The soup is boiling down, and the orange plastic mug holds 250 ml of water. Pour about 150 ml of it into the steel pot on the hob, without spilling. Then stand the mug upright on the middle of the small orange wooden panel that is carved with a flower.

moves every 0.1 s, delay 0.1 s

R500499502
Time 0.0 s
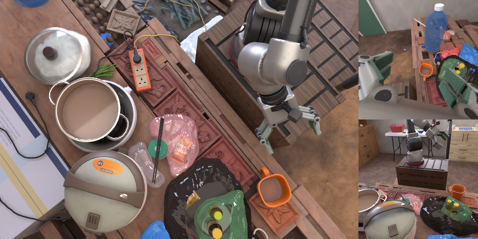C581 R570716270545564438411527463112

R500502500
R501507498499499500500
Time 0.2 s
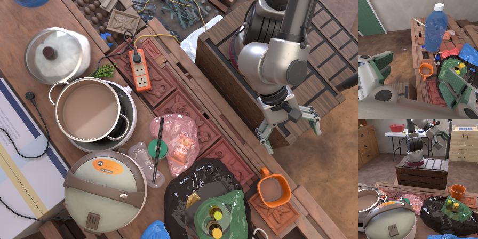C581 R570716270545564438411527463112

R501515494498498500500
R501521491498498500500
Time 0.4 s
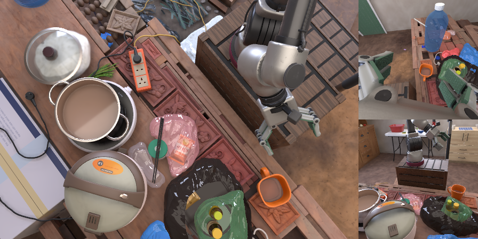C581 R570718269546564438411527462112

R501528489497498500500
R501534487497498500500
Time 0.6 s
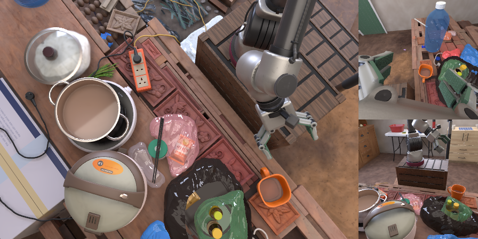C581 R571723267547563438412526461112

R501540484496498501500
R502544483496498501500
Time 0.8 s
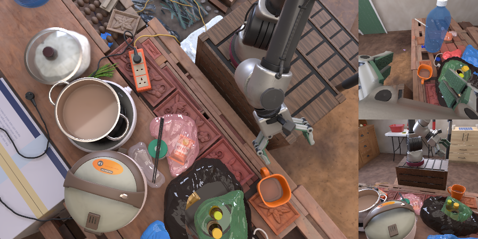C581 R571731264547562437412525459112

R503546483496498502500
R503546482496498502500
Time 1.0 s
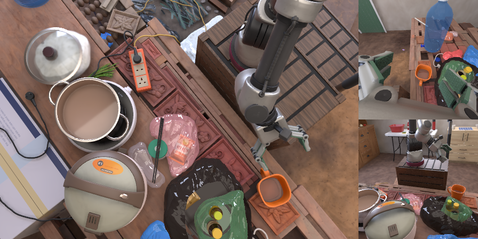C581 R571740260548561436413523457112

R503548481496498503500
R502549480496498503500
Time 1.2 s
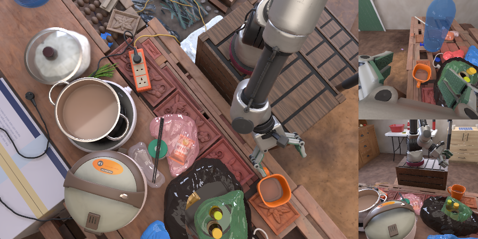C581 R572750256547560436413520455112

R502551480495499504500
R502552480494500504500
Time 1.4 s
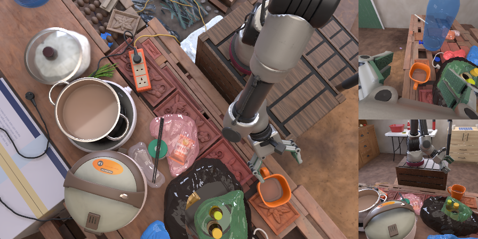C581 R573760251547560435413517453112

R504552483494500504500
R505549486494501504500
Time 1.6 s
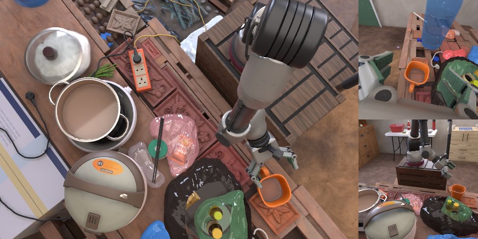C581 R573771247545559433413512452112

R506544490494502505500
R505537494494503505500
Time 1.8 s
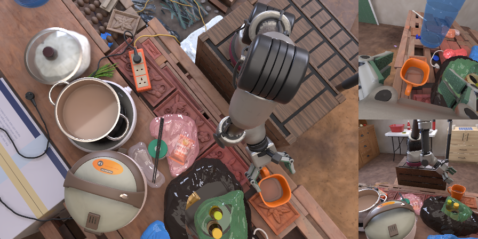C581 R575781244543557430412508452112

R504528497495502504500
R502521500497502504500
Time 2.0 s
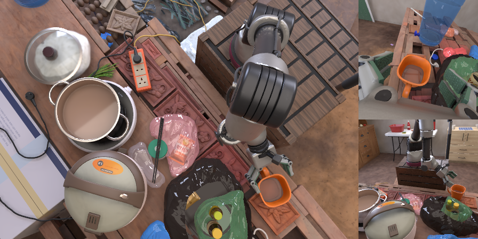C581 R576789243540556428411503454112

R501512501
R501505501499501501500
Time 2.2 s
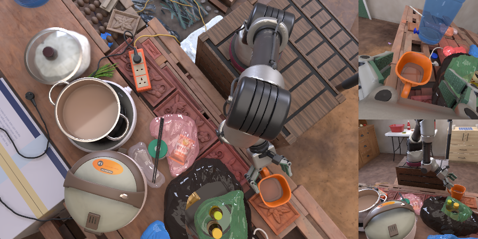C581 R576793243538556426411500455112

R500500501
hold
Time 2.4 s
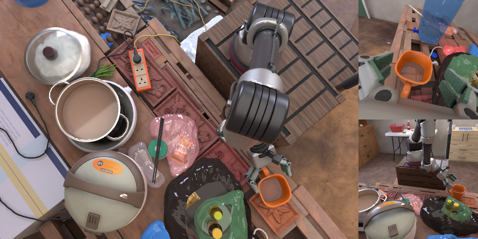C581 R576793243537556426411499455112

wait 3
R501498502
hold
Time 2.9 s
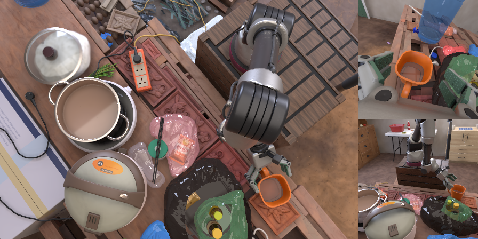C581 R576793243537556426411500455112

hold
hold
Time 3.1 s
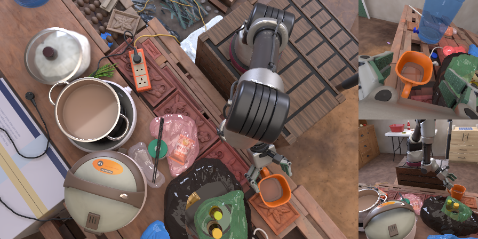C581 R576793243537556426411500455112

R501505504
R501511507500501500500
R501520510501502500500
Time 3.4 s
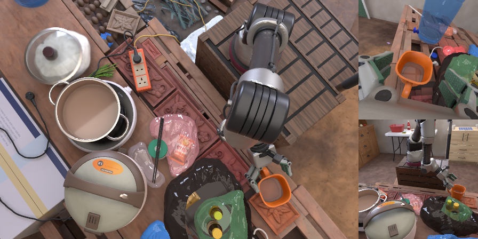C581 R576794243537556426411499455112

R501526510501503501500
R501532507501503501500
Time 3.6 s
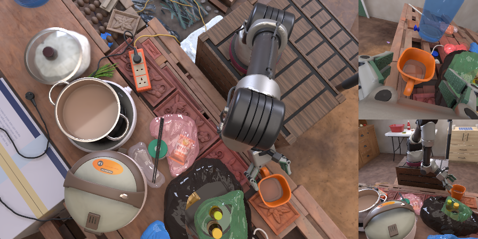C581 R576798245536556426410500456112

R502534503501503500500
R503531497501503500500
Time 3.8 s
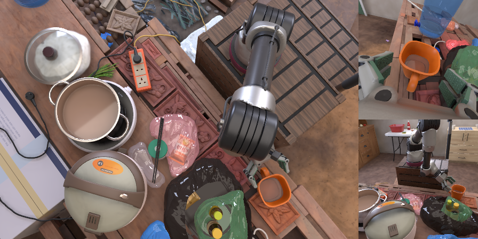C581 R577804246534557426409499458112

R504526492500503500500
R505520487500503500500
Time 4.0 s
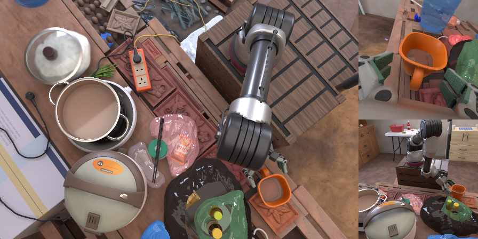C581 R577811246533558425408500460112

R506515485
R506509486500502500500
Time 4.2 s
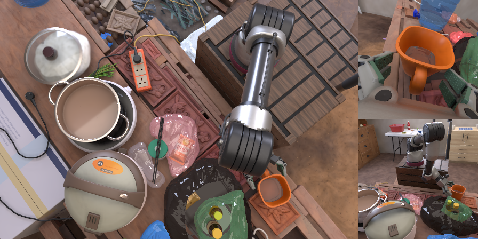C581 R578816243531558425408500462112

R505506489
R502502494
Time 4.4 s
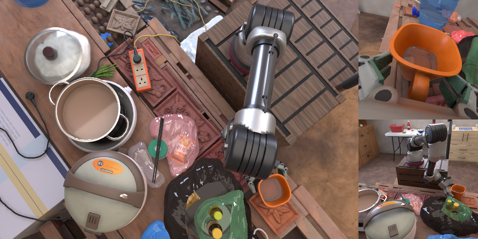C581 R580818240531558424407500463112

hold
hold
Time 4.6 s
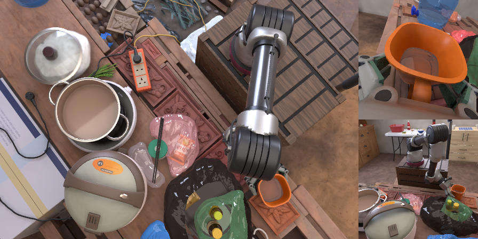C581 R580819238530558424407500463112

hold
R500499502500500501460
R500499501500500501460
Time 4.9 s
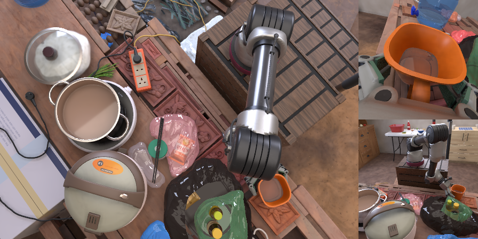C581 R580819238530558424407500463112

R501499501500500500460
hold
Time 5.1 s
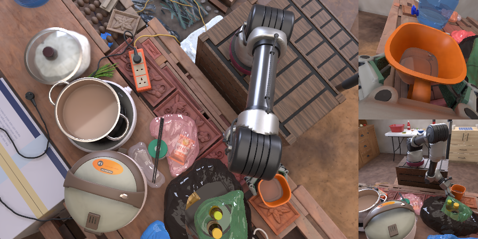C581 R580819238530558424407499463112

R500500501500500500460
R500500501500500500490
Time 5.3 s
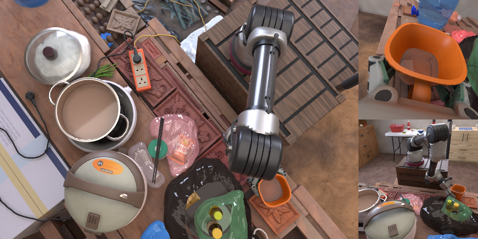C581 R580818238530558424407500463092

R500499501500500500490
R500495501500500500490
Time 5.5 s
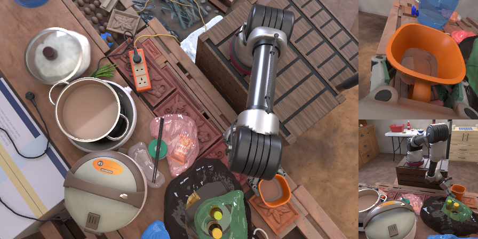C581 R580818238530558424407500463091

R499488501500500500490
R499478501
